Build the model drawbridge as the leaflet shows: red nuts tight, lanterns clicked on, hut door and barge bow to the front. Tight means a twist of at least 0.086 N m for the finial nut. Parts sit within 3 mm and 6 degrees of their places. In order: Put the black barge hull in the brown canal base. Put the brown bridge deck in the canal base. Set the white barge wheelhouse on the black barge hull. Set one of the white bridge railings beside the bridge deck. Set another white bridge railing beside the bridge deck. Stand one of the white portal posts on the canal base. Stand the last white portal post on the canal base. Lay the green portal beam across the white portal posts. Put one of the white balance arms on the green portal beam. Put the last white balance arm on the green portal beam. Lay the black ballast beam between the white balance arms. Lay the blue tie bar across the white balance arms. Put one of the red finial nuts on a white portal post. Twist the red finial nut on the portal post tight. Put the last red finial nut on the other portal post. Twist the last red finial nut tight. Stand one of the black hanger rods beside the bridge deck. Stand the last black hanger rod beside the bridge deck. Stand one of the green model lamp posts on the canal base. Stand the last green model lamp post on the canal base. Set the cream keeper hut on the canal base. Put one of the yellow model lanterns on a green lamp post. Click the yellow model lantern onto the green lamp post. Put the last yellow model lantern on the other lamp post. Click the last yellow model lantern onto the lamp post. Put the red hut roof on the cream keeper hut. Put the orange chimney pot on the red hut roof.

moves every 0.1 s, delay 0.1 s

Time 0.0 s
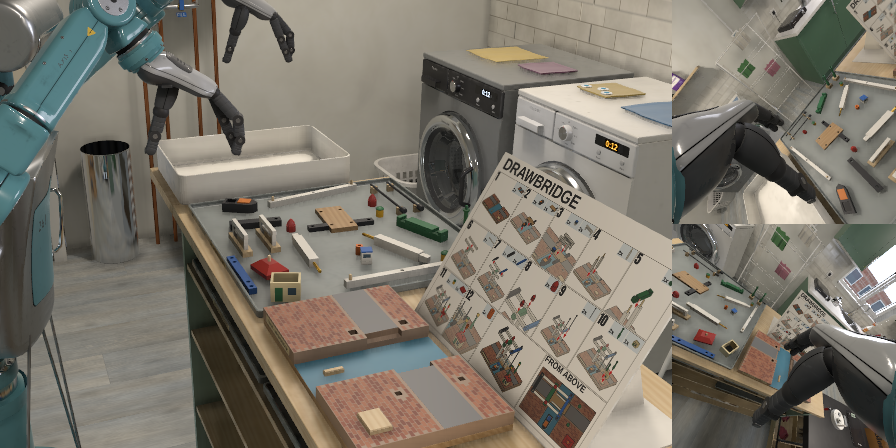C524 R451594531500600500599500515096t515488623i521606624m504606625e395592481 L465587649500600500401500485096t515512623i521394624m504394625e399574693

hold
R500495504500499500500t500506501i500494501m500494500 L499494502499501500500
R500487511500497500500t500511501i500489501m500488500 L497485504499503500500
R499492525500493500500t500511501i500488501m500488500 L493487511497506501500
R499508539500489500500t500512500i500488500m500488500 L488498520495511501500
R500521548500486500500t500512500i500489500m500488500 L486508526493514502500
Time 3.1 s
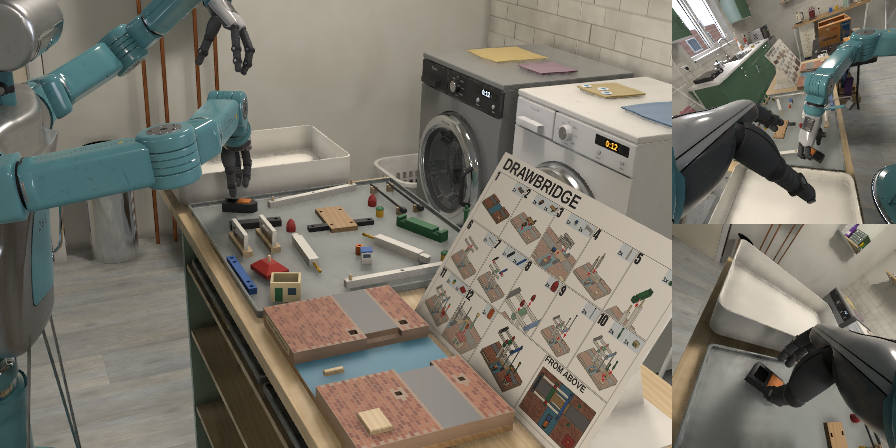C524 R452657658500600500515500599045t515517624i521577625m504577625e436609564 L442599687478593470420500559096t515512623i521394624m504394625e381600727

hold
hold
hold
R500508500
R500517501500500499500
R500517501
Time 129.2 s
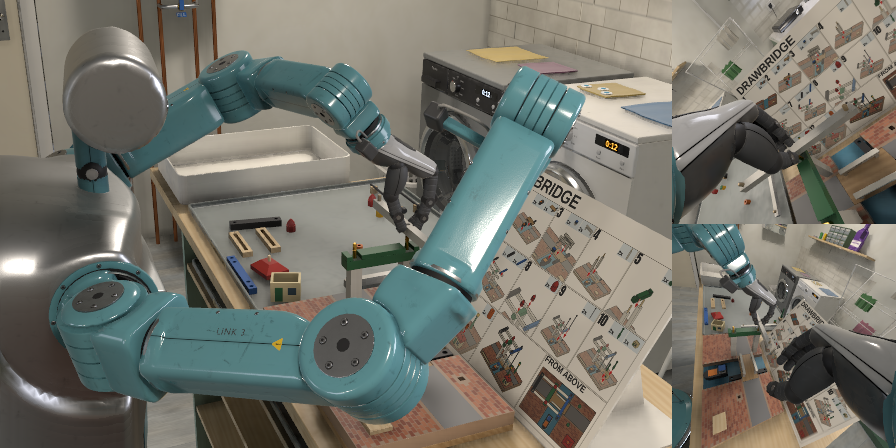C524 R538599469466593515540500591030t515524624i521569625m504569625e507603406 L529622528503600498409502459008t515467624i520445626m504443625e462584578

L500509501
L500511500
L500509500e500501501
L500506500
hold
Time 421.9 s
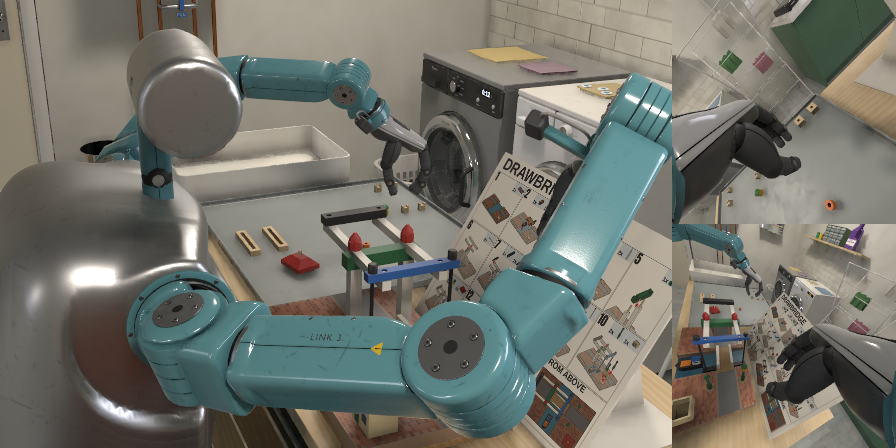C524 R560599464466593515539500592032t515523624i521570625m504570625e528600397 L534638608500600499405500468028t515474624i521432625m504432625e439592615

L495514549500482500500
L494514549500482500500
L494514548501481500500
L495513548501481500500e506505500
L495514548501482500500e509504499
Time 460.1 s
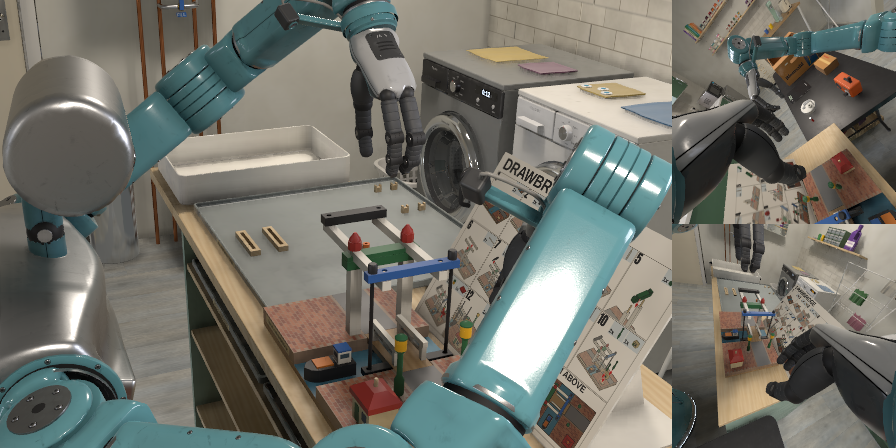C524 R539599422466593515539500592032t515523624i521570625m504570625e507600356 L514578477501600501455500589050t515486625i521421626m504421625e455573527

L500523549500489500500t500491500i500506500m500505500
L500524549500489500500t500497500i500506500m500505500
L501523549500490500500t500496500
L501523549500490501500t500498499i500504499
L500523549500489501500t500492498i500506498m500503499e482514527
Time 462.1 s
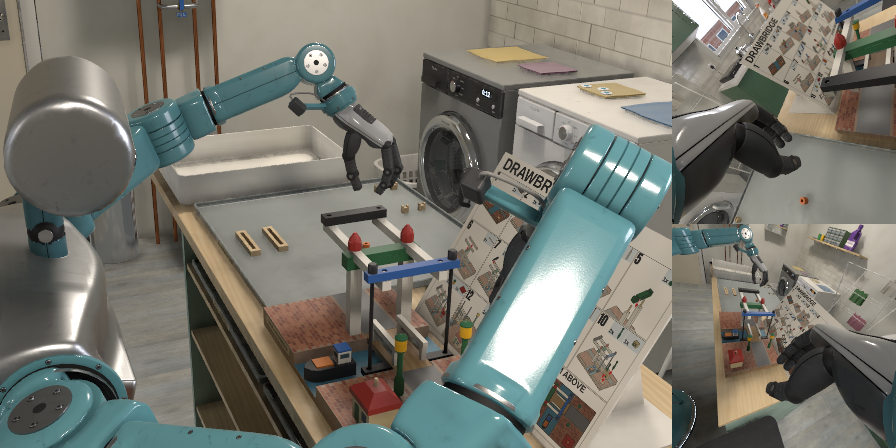C524 R539599422466593515539500592032t515523624i521570625m504570625e507600356 L517628585500600500404500528026t515473624i521433625m504433625e432603571

L502527543501491500500
L501530534501493500500
L500533520501495500500
L500535510
L501535504e495515505
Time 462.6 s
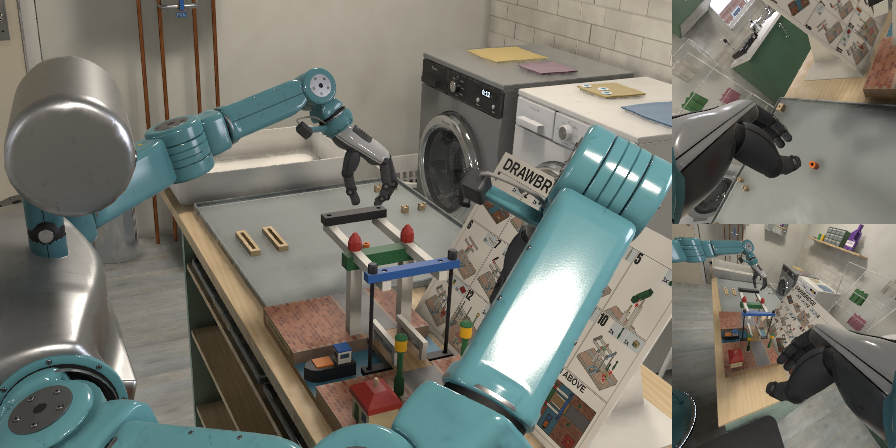C524 R539599422466593515539500592032t515523624i521570625m504570625e507600356 L517644605500600500401500514026t515473624i521433625m504433625e440608567

L501531501e495512504
L500523499
L500514499
L500506500
hold
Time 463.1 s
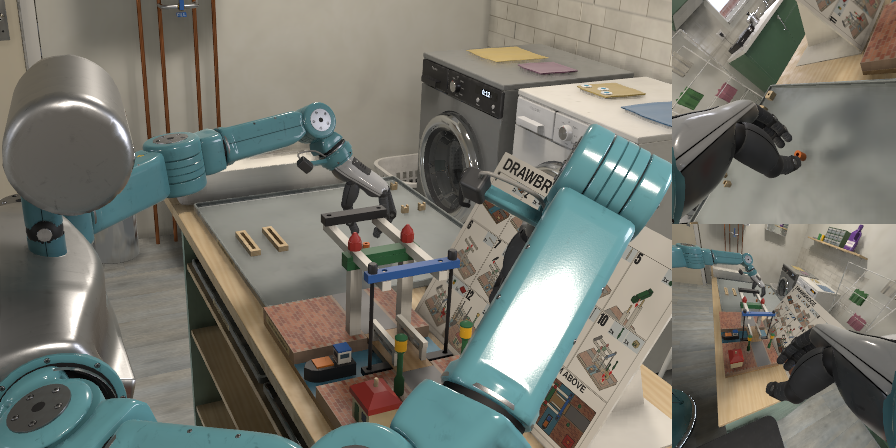C524 R539599422466593515539500592032t515523624i521570625m504570625e507600356 L517659606500600500401500513026t515473624i521433625m504433625e437615569

L500500500
hold
hold
hold
L500508500
L500516499
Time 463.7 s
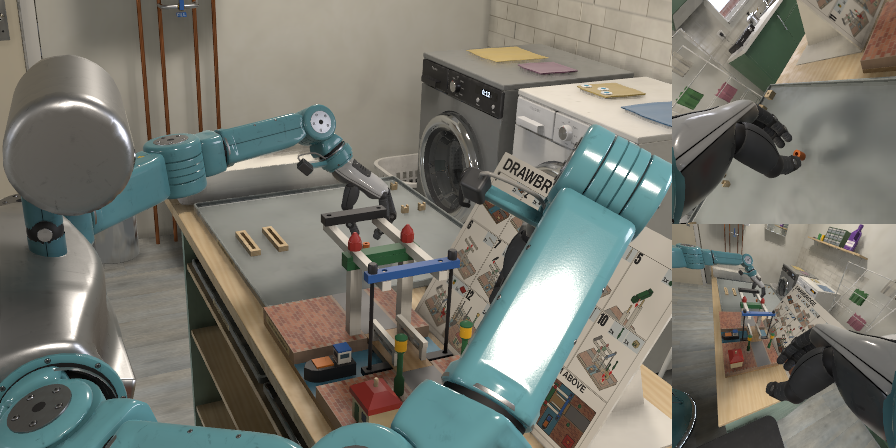C524 R539599422466593515539500592032t515523624i521570625m504570625e507600356 L517659606500600500401500513026t515473624i521433625m504433625e437615569

L500518499
L500513500499500500500
L500507500
hold
hold
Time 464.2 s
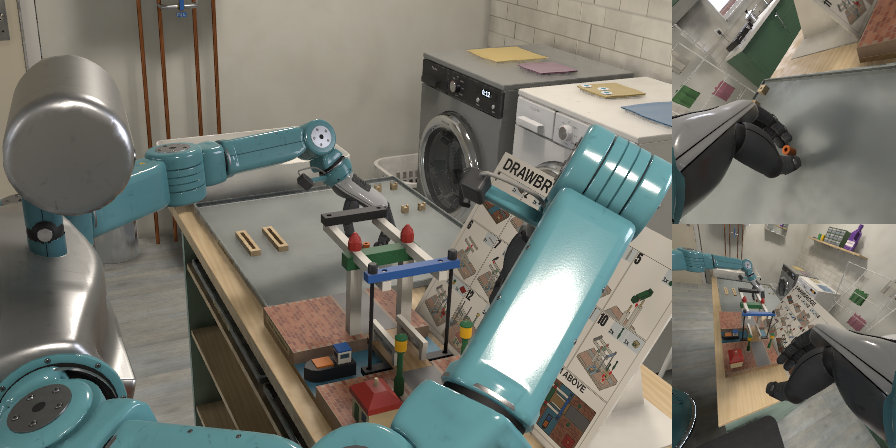C524 R539599422466593515539500592032t515523624i521570625m504570625e507600356 L517666605500600499401500513026t515473624i521433625m504433625e437619569

Lt500496500i500503500m500503500
Lt500494500i500505500m500505500
Li500505500m500505500
Lt500495500i500506500m500505500
Lt500496500i500506500m500505500
Lt499496500i500506500m500505500
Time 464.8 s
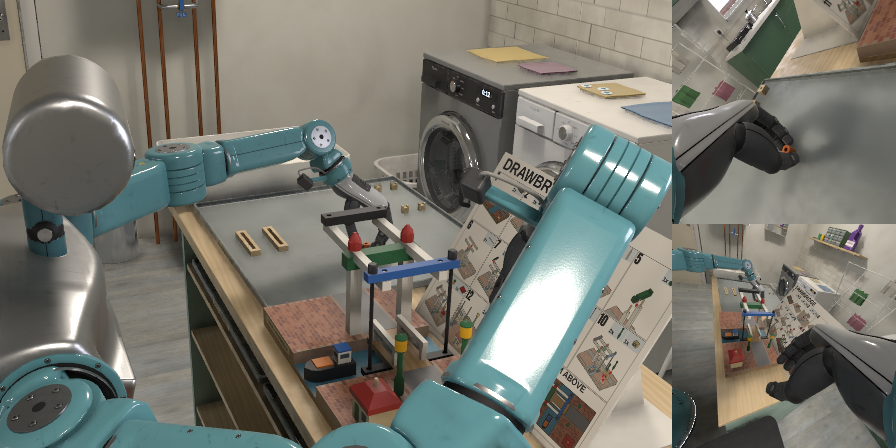C524 R539599422466593515539500592032t515523624i521570625m504570625e507600356 L517666605500600500401500513013t516467624i521440626m504439625e437619569

Lt499495500i500506500m500505500
Lt499500500i500506500m500503500
Lt501495498i500503498m500501499
Lt501488496i499506497m500503498
Lt502480493i499509495m500505497
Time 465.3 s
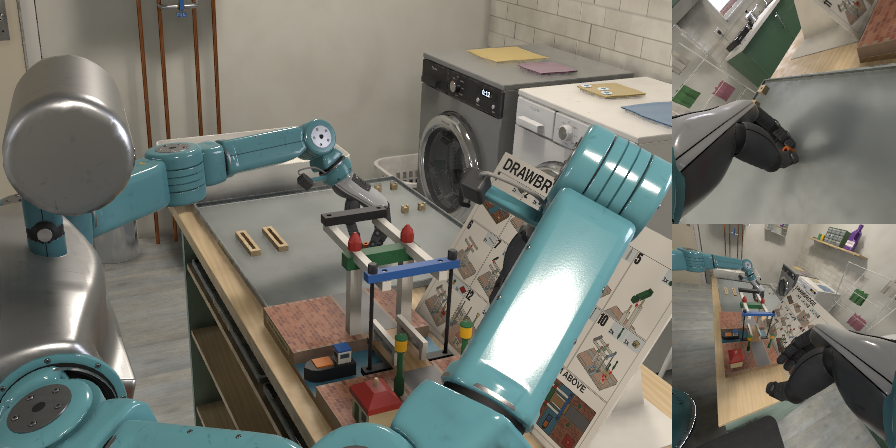C524 R539599422466593515539500592032t515523624i521570625m504570625e507600356 L517666605500600500401500513007t515465625i521445626m504443626e437619569

Lt501487496i499507497m500504498
L500499500m501506497
L500494500m501507497
L500489500
L500487500
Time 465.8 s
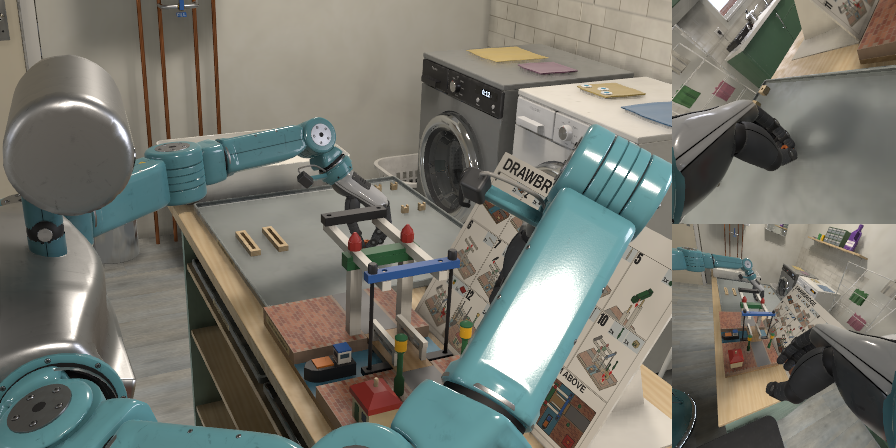C524 R539599422466593515539500592032t515523624i521570625m504570625e507600356 L517664605500600500401500513003t516462624i521447624m504442626e437618569

L500489500
L500493500
hold
hold
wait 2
L500485500
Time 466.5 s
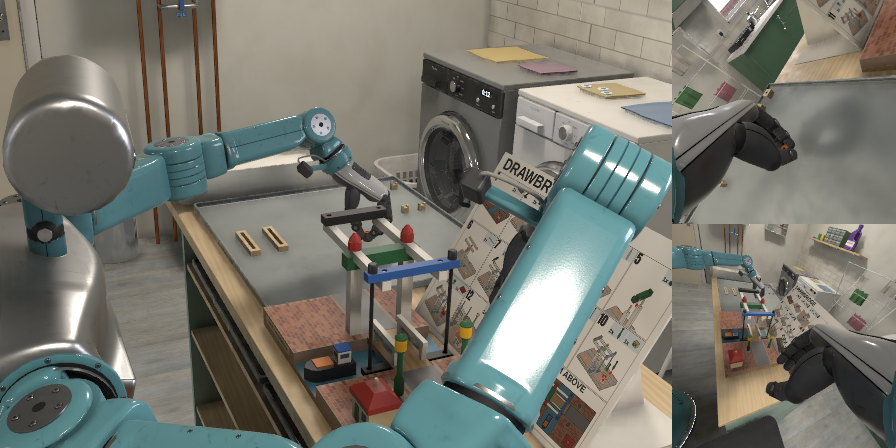C524 R539599422466593515539500592032t515523624i521570625m504570625e507600356 L517660605500600499401500513003t516462624i521447624m504442625e437616569

L500469500
L500456499
L500450497
L498448491
L496451482
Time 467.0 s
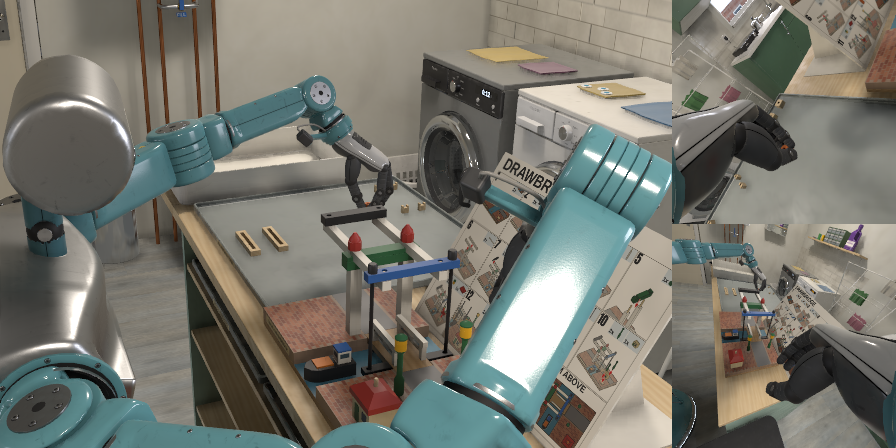C524 R539599422466593515539500592032t515523624i521570625m504570625e507600356 L517643605500600499401500513003t516462624i521447624m504442625e441607566

L492463474t500490497i500504499m501508497e469484514
L491475468501500500500t500488495i500505498m501508496
L490483461t500485494i500508497m501509495
L488488454t500484494
L487491449
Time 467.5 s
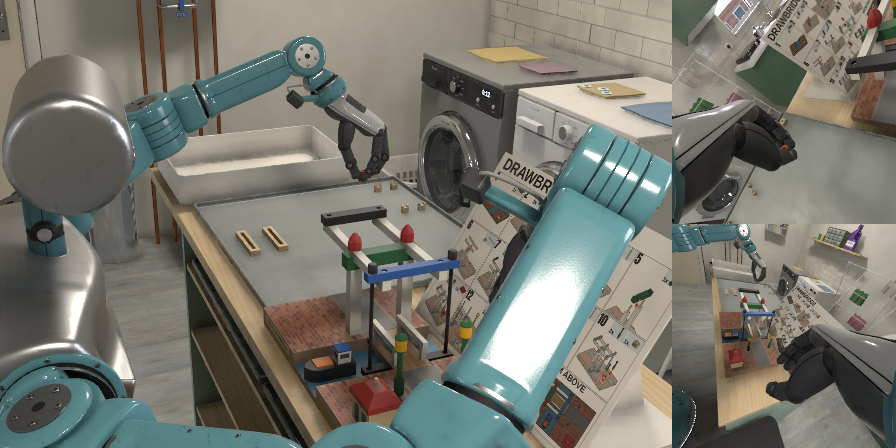C524 R539599422466593515539500592032t515523624i521570625m504570625e507600356 L513625590500600501401500513002t516462624i521447624m505442625e427600572

L486492447499501499500m500510496
L486492447500501499500
L487492447e488494501
L489492447e493491499
L491492446e499489497
